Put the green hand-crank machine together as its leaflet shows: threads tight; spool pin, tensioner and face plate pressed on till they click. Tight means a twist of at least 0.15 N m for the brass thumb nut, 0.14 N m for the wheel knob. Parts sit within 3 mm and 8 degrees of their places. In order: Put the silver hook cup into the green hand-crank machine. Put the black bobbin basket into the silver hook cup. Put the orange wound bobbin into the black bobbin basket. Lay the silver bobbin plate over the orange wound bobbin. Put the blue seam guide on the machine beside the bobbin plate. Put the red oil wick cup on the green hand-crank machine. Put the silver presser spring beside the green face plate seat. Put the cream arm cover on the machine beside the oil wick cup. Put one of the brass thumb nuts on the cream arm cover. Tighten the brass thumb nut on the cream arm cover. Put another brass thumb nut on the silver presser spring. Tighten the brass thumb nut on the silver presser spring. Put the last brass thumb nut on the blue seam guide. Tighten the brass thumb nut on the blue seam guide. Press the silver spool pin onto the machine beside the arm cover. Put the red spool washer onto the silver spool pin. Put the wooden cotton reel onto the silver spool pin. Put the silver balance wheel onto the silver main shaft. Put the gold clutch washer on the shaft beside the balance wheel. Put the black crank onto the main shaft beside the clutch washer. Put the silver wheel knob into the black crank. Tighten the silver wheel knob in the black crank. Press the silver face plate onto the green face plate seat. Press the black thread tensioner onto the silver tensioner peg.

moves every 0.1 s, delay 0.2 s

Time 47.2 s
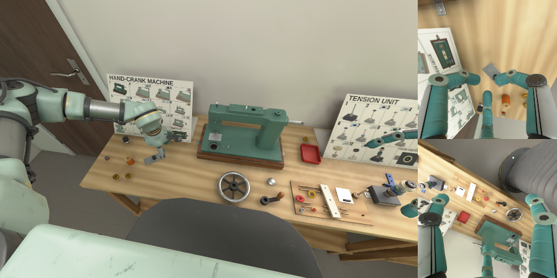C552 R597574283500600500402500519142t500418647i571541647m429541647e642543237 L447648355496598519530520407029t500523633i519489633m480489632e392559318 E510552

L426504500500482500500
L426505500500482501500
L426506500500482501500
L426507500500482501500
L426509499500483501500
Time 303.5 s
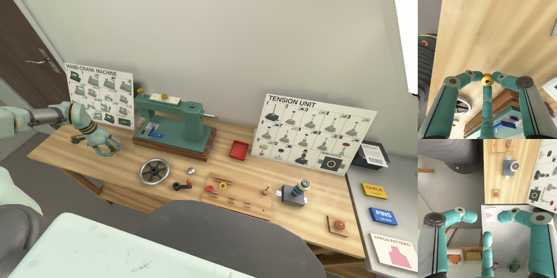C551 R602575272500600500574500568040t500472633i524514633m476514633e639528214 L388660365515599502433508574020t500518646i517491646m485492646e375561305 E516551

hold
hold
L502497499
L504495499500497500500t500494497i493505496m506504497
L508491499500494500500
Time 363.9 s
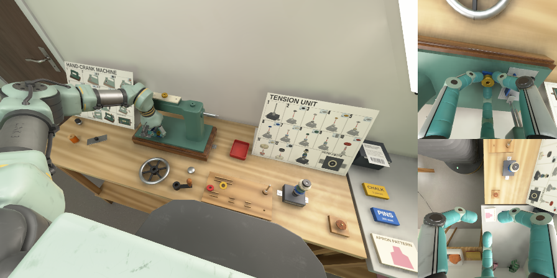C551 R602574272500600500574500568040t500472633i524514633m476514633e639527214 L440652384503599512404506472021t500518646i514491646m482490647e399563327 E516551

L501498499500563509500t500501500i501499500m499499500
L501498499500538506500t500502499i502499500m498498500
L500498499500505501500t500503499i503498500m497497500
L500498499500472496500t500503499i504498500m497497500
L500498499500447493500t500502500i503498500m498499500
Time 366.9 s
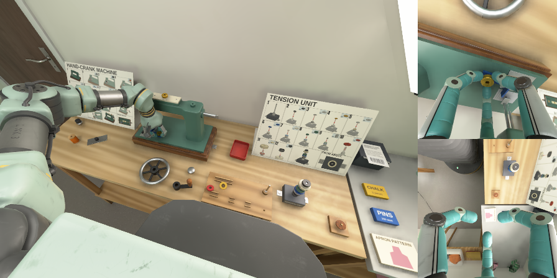C551 R602574272500600500574500568040t500472633i524514633m476514633e640527214 L440652384503599513413509451022t500519648i515492648m482489647e399564326 E516551

L500498499500573511500i487509493m515507493
L501498500501570510500t500490496i491508494m513505494e510489507
L501498499500563509500i490509494
L501498499501547507500t500488495i489510493m515505494
L501498499t500488495i490508494m513504495
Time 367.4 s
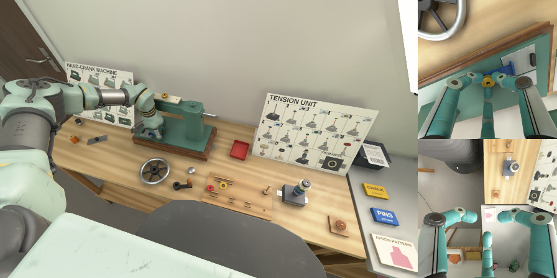C551 R602574272500600500574500568040t500472633i524514633m476514633e640527214 L440653384501599511404498528019t500518647i512491646m482492646e401562328 E516551

L501497499500513502500t500487494i488509493m514505494
Lt500485493i487510492m515506493
Li486510492m516506493
Lm516506492
Li487510492m516506493
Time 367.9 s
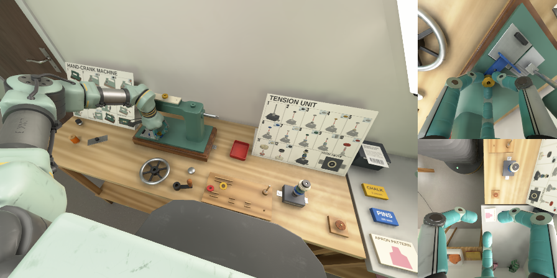C551 R602575272500600500574500568040t500472633i524514633m476514633e640528214 L440653384500599512424493564019t500518647i513492646m483491646e402560328 E516551

Lt500493497i494505497m508503497
L501498499500499501500t500501500i500499500m500500501
L501498499500490499500t500502500i501499500m499499500
L501498499500477497500t500502500i502499500m498498500
L501498500499459494500t500503499i503498499m497498499
L500498499499443492500i503498500
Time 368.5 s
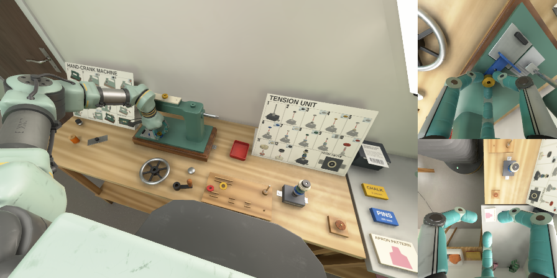C551 R602575272500600500574500568040t500472633i524514633m476514633e640528214 L440653384500599512423493563022t500520648i514491646m482491647e401560328 E516551

L499499499499432490500m499500500
L498499498499427489500t500499500i501500501m500498501
L499499498499430490500t500495500i497502501m503500501
L499498499499438491500m504501500
L499498499499463494500t500495500i495503500m504502500
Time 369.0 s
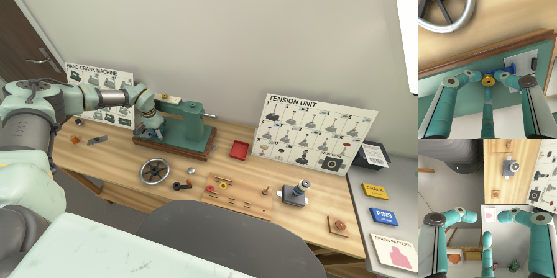C551 R602575272500600500574500568040t500472633i524514633m476514633e639528214 L440653384502599512400503497029t500523647i518489646m479489646e400563327 E516551

L500499499500495499500t500499500i495503499m502501500e503499503
L500499499500528504500t500498499i497502498m501502499
L500499499500552508500t500493497i491505495m508506496
L500498499500566510500t500490495i488507493m512508494
L500498500501573511500t500491496m512506495
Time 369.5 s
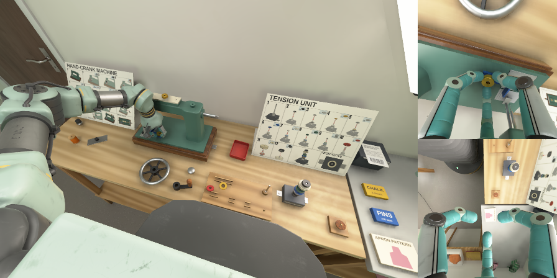C551 R602575272500600500574500568040t500472633i524514633m476514633e639528214 L440653384503599512410508458022t500519647i514492647m482489647e399563326 E516551

L500498500501570510500t500496499i495503498m505503498
L500498500501563509500t500501500i501500500m499499500
L500498500500538505500t500502500i502499500m498498500
L500498499500506501500t500503500i503499500m497497500
L500498499500472496500t500503500i503499500m496497500e502500501
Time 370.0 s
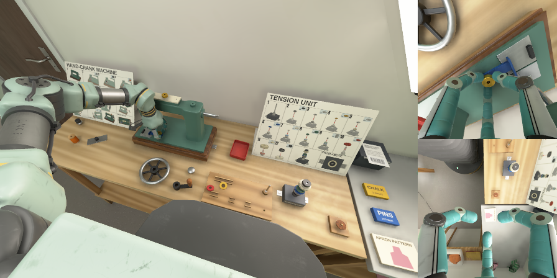C551 R602574272500600500574500568040t500472633i524514633m476514633e639527214 L440652384501599511410496544021t500519647i514491647m482491646e401561328 E516551

L500498499499447493500m498499500
L499499499499433490500i504498500m501500500
L499500498499427489500t500498499i501500500m501500500
L499500498499430490500t500494499i496503500m504502500
L500498499499438491500i496503500m504502500
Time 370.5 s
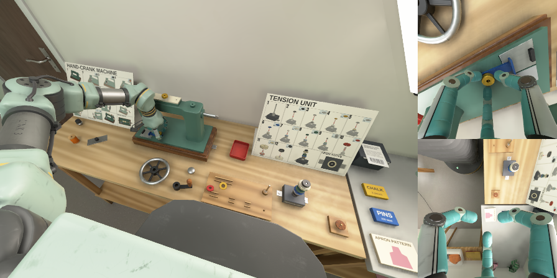C551 R602575272500600500574500568040t500472633i524514633m476514633e639528214 L440653384502599511401500517029t500523647i517490647m479488646e400561328 E516551

L500498499499462494500t500496500i495503500m504502500
L500499499500495499500t500501500i498501500m499500500
L500499499500528504500t500496498i493503496m506504497
L500499499501552508500t500490496i487506493m512508494
L500498499501566510500t500491496e509492508
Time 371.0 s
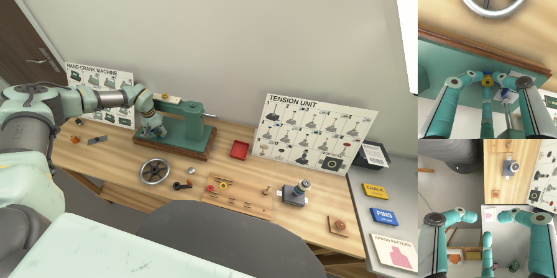C551 R602575272500600500574500568040t500472633i524514633m476514633e640528214 L440653384504599512414509450022t500519647i515492647m482489647e399564326 E516551

L500498500501573511500i491506495m511506495
L500498500500571510500t500497499i496503498m505503498
L500498499500563509500t500501500i501500500m500499500
L500498499500538506500t500501500i501499500m498498500
L500498499500505501500t500502499i502498500m497498500
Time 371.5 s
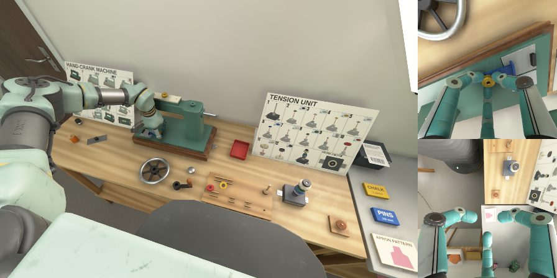C551 R602574272500600500574500568040t500472633i524514633m476514633e639527214 L440652384501599511404498528020t500519646i514492646m482491646e401560328 E516551

L500498499500472496500t500502499i502498500m497498500
L500498499500447492500i502499500m499499500e500506500
L499499499499433490500m501500500
L499499499499427489500t500501500m500500501
L499499499499430490500t500497500i496503500m504502500
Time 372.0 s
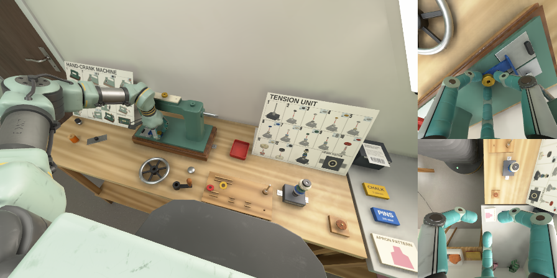C551 R602574272500600500574500568040t500472633i524514633m476514633e639527214 L440652384501599512406497535027t500522646i516490646m479488646e400560328 E516551

L499499499500438491500t500497501
L500498499499462494500t500497501m505503500
L499499499500495499500t500496500i500499500m500501500
L500499499500528504500t500495500i500499500m500501500
L500499499500552508500t500496498i494502497m506504497e509493507
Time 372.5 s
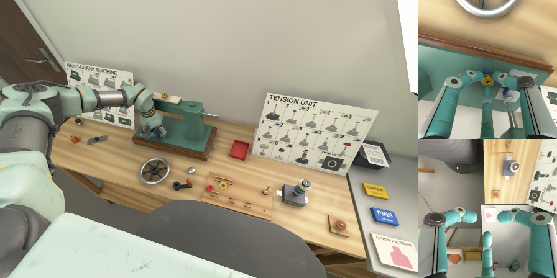C551 R602574272500600500574500568040t500472633i524514633m476514633e639527214 L440652384503599513413509452022t500520647i515492647m482489647e398564326 E516551

L500499499500566510500t500493496i487507494m513508494
L500499500500573511500t500489494i484510491m517509491
L500498500501571510500t500495498i493504497m508504497
L501498500501563509500t500500501i502498501m499499501
L501498499501538505500t500502501i503497501m497498501
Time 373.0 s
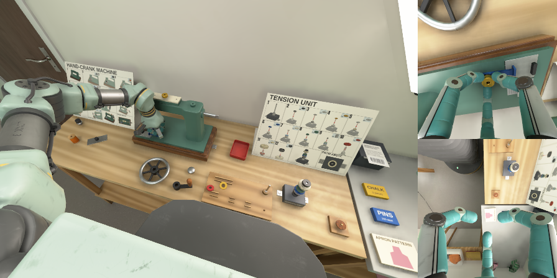C551 R602574272500600500574500568040t500472633i524514633m476514633e640527214 L440652384502599511400501509019t500518646i513493646m483490647e400562327 E516551

L501498499500505501500t500502500i504497500m496497500
L500499499500472496500t500503500i504498500m496497500e502501501
L500498499499448493500t500503500i504498500
L499499499499434490500m499500500
L499499498499427489500t500499499i499500500m502501499
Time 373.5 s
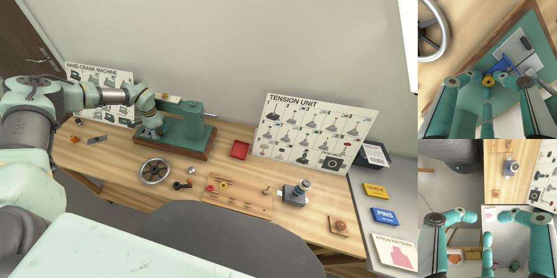C551 R602574272500600500574500568040t500472633i524514633m476514633e640527214 L440652384501599512413495548028t500522647i517490647m479488647e401560328 E516551

L499499498499430490500t500493499i495503500m506503499
L500498499500437491500
L500498500499462494500t500494500i495503500m504503500
L500499499500495499500t500500499i495503500m499500500
L500499499500528504500t500496498i495502498m504503498
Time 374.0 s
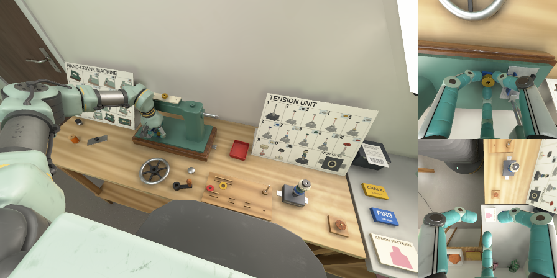C551 R602575272500600500574500568040t500472633i524514633m476514633e640528214 L440653384503599512408508462023t500519647i516491647m482489647e399563326 E516551

L500499499500552508500t500491496i490505494m510507495
L500499499500566510500t500489496i489507493m513507494e509492507
L500498499500573511500
L501498499500571510500t500489495i489509493m514506493
L501498499500563509500i488509493m515507493
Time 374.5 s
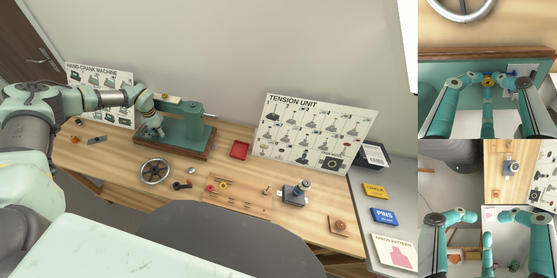C551 R602575272500600500574500568040t500472633i524514633m476514633e639528214 L440653384502599512401504489019t500517647i513491646m482491646e399563327 E516551

L501498499500547507500t500487494
L501498499501528504500t500486493i486509492m516507492
hold
Li487510492m517506492
hold
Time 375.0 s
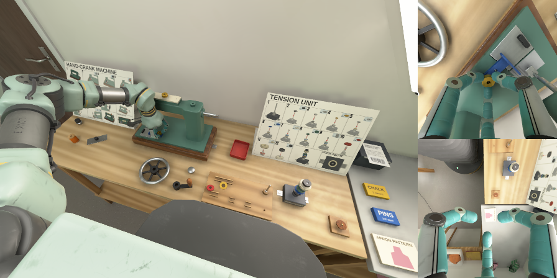C551 R602574272500600500574500568040t500472633i524514633m476514633e640527214 L440652384500599512421493561019t500518647i513492646m483491646e401560328 E516551

hold
Li488510492m516506492
Lt500493497i494505497m508503497
Lt500501500i500499500m500500501
Lt500502500i501499500m499499500
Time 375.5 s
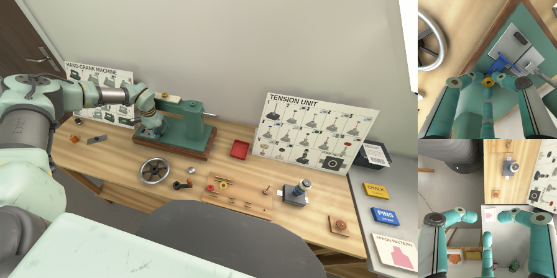C551 R602574272500600500574500568040t500472633i524514633m476514633e640527214 L440652384500599512424493564020t500519647i514492646m482491646e401560328 E516551

Lt500502500i502499500m498498500
Lt500503500i503498500m497498500
Lm497498500
Lt500503500i504498500m499499500
Lt500501499m501500500
Lm501500500
Li502499500
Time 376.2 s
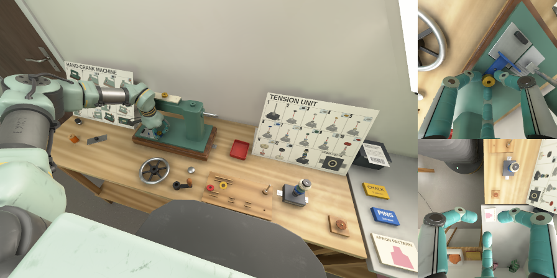C551 R602574272500600500574500568040t500472633i524514633m476514633e639527214 L440652384500599512424492565029t500523647i517489646m479489646e401560328 E516551

L500498499499493500500m500499500
L500498499499482498500
L500498500499468496500e503500501
L499498500499455494500
L499498500499446492500
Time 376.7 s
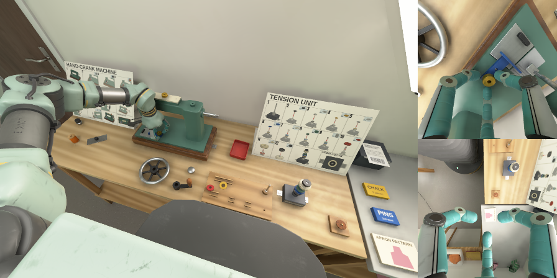C551 R602574272500600500574500568040t500472633i524514633m476514633e639527214 L440652384500599512418493558031t500523646i520488646m480488646e401560328 E516551

L499499499499442491500
L499499498499445492500
L499499498500452493500
L500498499500465495500
L500498499500479497500
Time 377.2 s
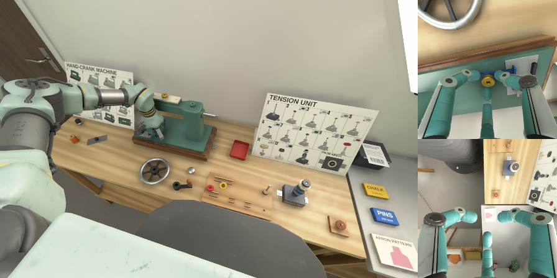C551 R602574272500600500574500568040t500472633i524514633m476514633e639527214 L440652384502599512400503491031t500524646i520488646m480488646e400562327 E516551

hold
hold
hold
hold
Lt500495500i497502500m504502500
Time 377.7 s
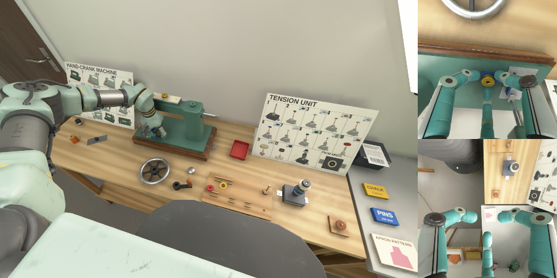C551 R602574272500600500574500568040t500472633i524514633m476514633e639527214 L440652384503599512406507468031t500524646i520488646m480488646e399563326 E516551

hold
Lt500495500i497502500m504502500
Lt500495500i496502500m499500500
Lt500501500i497502500m499500500
Lt500501500i496502501
Li496503500
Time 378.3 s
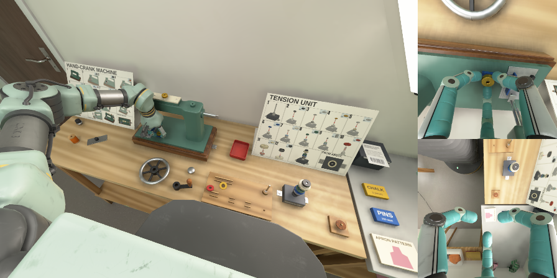C551 R602574272500600500574500568040t500472633i524514633m476514633e639527214 L440652384503599512406507468023t500518647i517490646m482489647e399563326 E516551

Lt500499500i500501500m501501500
Lt500495498i495503497m506504497
Lt500493497i493504496m509505496
L499499500500507501500t500493497i492505496m509505496
L499499499500519503500t500492497i491506495m510505496
L500499499500531504500t500491496i489507494m512506495
L500498499500538505500i488507493m513506494
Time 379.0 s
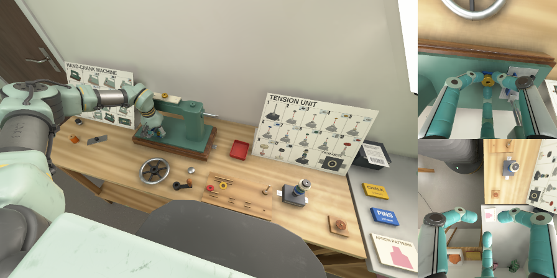C551 R602574272500600500574500568040t500472633i524514633m476514633e639527214 L440652384503599512405507469020t500518646i514492646m482490646e399563326 E516551

L500498500500533505500t500490496i488509493m515507493
L500498500500522503500t500488495i487510492m517507492
Lt500488494m518507491
hold
hold
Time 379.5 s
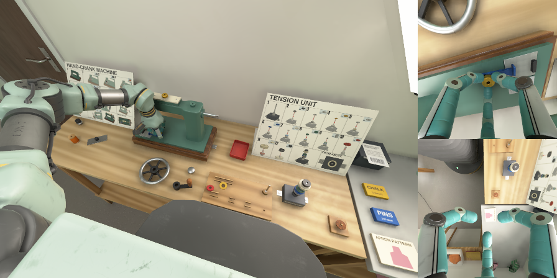C551 R602574272500600500574500568040t500472633i524514633m476514633e639527214 L440652384502599511400501508019t500517646i512491646m481491646e400562327 E516551

hold
L501498500500502501500
L501498500500510502500
L501498500501520503500i488511492m519506491
L501498500501528504500e506494504
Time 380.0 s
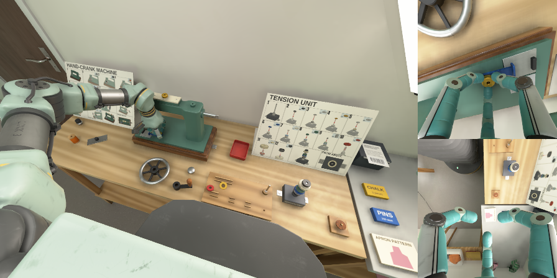C551 R602574272500600500574500568040t500472633i524514633m476514633e640527214 L440652384502599511401500512019t500517646i512491646m482491646e400562327 E516551

L501498500501530504500
L501498500501524503500
hold
Li490512492m519505491
hold
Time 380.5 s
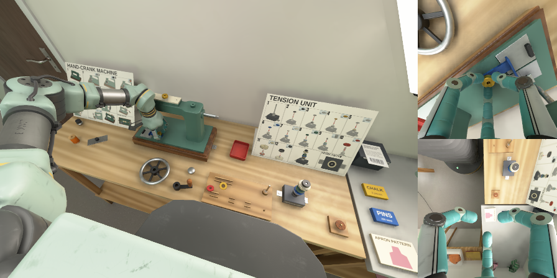C551 R602575272500600500574500568040t500472633i524514633m476514633e640528214 L440653384501599511410496543019t500518646i511491646m482491646e401561328 E516551

hold
Lt500487494i490514492m518504492
L501498499500502500500
L501498499500509502500
L501498499500518503500
L501498499500525504500i490515492m518502492
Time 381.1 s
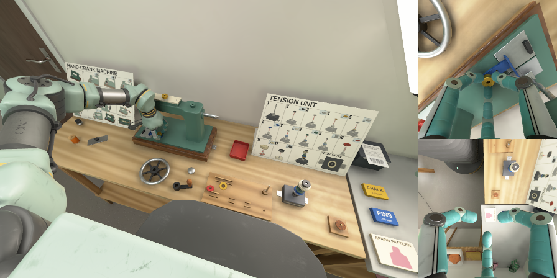C551 R602575272500600500574500568040t500472633i524514633m476514633e640528214 L440653384501599511412495547019t500518646i513491646m483492646e401561328 E516551

L501498499500527504500
L501498499500521503500
hold
hold
hold
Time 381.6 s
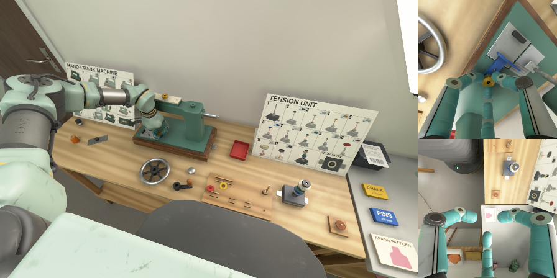C551 R602575272500600500574500568040t500472633i524514633m476514633e640528214 L440653384500599512428492569019t500518646i512491645m482492646e402560328 E516551

Li491516493m519501492
hold
Lt500490496i491509495m513504495
Lt500497498i497504498m505500498
Lt500501500i500499500m500499500
Lt500502500i502499500m499498500
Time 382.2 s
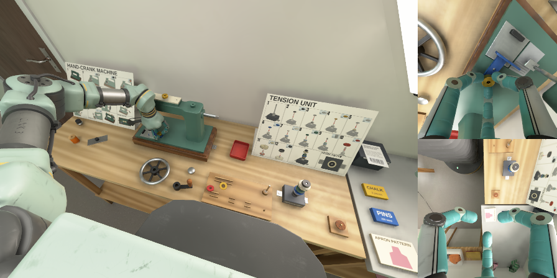C551 R602575272500600500574500568040t500472633i524514633m476514633e640528214 L440653384500599512430492571019t500518647i513491646m482492646e401560328 E516551

Lt500503500i503499500m498498500
Lt500503500i504498500m497497500
Lt500505500i508497500m496496500
Lm498497500
hold
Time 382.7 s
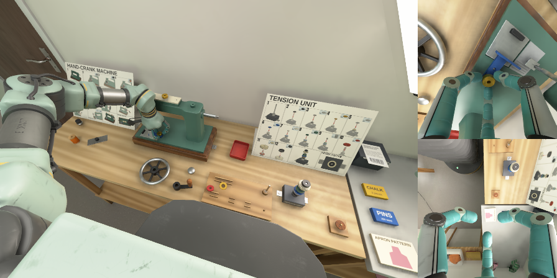C551 R602575272500600500574500568040t500472633i524514633m476514633e640528214 L440653384500599512431492571028t500523647i516489646m479490646e401560328 E516551

hold
hold
L500495498i501500501
L500492496t500502500i502499501m498499501
L498484492m498499500
L496477487
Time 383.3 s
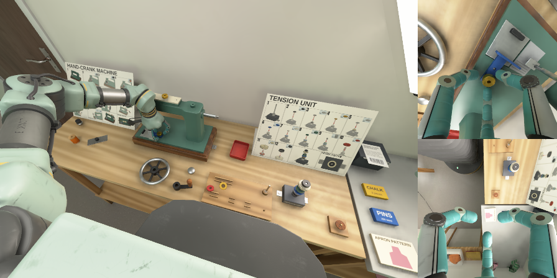C551 R602575272500600500574500568040t500472633i524514633m476514633e640528214 L440653384500599512431492572036t500526647i523487647m477487646e401560328 E516551

L495474485i501500500
L496475485
L497483489
hold
L499496497
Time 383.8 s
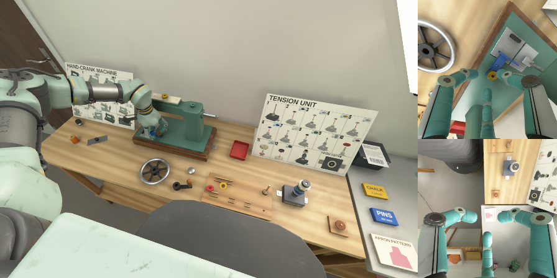C551 R602575272500600500574500568040t500472633i524514633m476514633e640528214 L439645380500599512431491571039t500528647i524486647m476486646e397555326 E516551

hold
hold
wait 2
L499498499500498500500t500498499i497501499m501500500
L500499499500495500500t500494498i492504497m507503498
L500500500501489499500t500499500i498501499m501500500
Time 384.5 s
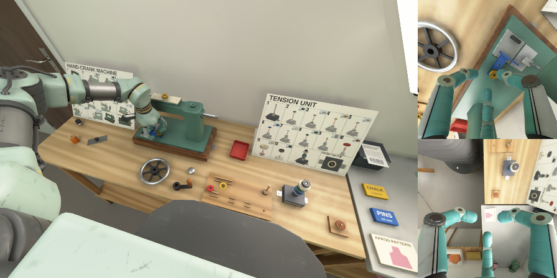C551 R602575272500600500574500568040t500472633i524514633m476514633e639528214 L439644379500599511431491571039t500528647i524486647m476486646e396554325 E516551

L500501500501483498500t500495499i494504498m506504498
L500501501501479497500t500500501i502499501m500500501
L500501501501476496500t500497499i497502499m504502499
L500501501501475496500t500502501i503498502m498499502
L500502501501475496500m498499501
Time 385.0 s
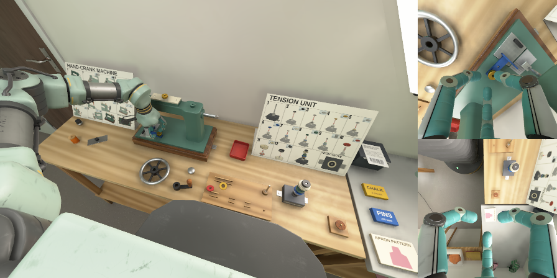C551 R602575272500600500574500568040t500472633i524514633m476514633e639528214 L439644379499599512420492560028t500523646i518489645m481489645e395555325 E516551

L500502501501475496500
L500502501501475496500e503502502
L500502501501474496500
L501501501501474496500
L501501501501474496500
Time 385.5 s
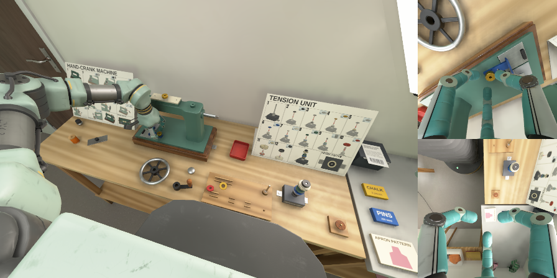C551 R602575272500600500574500568040t500472633i524514633m476514633e640528214 L439645380500599513405497530032t500524647i521488647m479488647e395557325 E516551

L500501501501475497500
L500501501500475497500
L500502501500475496500
L500502501501474496500
L500502501501475496500
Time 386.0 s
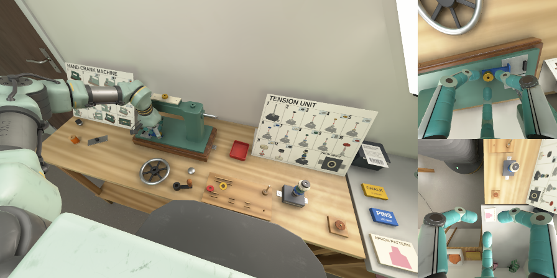C551 R602575272500600500574500568040t500472633i524514633m476514633e640528214 L439646381501599514400501496033t500524647i521488647m479488647e395558325 E516551

L500502501501476497500
L501504502501478497500
L502506504501483498500
L502510505501489498500
L501512505500494499500
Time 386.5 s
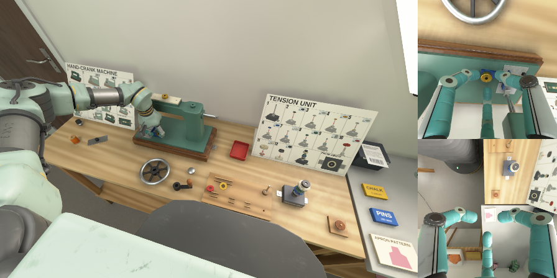C551 R602575272500600500574500568040t500472633i524514633m476514633e640528214 L439648382501599515407506463033t500524647i521488647m479488647e396561325 E516551

L501512504
L500510502
L500507501
hold
hold
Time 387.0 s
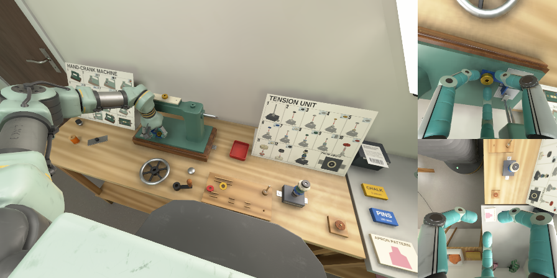C551 R602575272500600500574500568040t500472633i524514633m476514633e640528214 L440653384500599515412507454033t500524647i521488647m479488647e398564326 E516551

L500500499
hold
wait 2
Lt500496500i496502500m503502500
Lt500495500i495503500m504502500
Lt500495500m504502500
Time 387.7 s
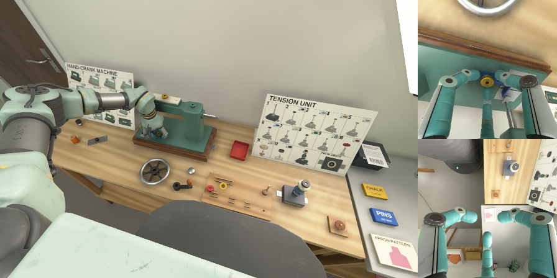C551 R602575272500600500574500568040t500472633i524514633m476514633e640528214 L440654384500599515411507454033t500524647i521488647m479488647e399565326 E516551

Lt500495500i495503500m504502500
Lt500495500i495503500m504503500
Lt500499500i499501500m501501500
Lt500495497i493504496m507504496
Lt500490495i487508492m513508493
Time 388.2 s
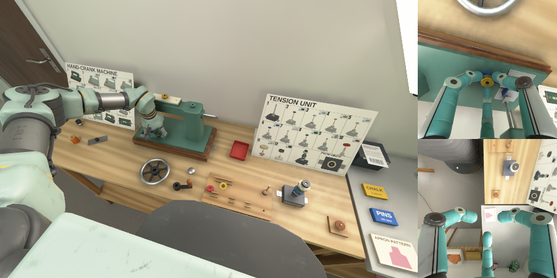C551 R602575272500600500574500568040t500472633i524514633m476514633e640528214 L440654384500599515411507454021t500518647i515491648m482490647e399565326 E516551

L499499499500502500500t500487493i483510489m517510490
L499498499501512502500i484509490
L499498499501524504500t500488494
L499498499501534505500
L499498499500537506500i485511491m517508491
L499498499500529504500
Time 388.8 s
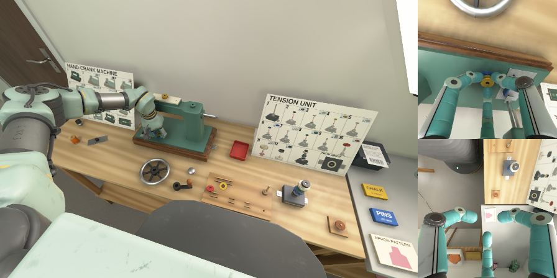C551 R602575272500600500574500568040t500472633i524514633m476514633e640528214 L440654384500599515407506463019t500517646i514490646m483491646e399565326 E516551

Lt500489495i488516491m520504491
L500498500
L500498500501503501500i491520491m521501491
L500498499
Li491522491m522500491
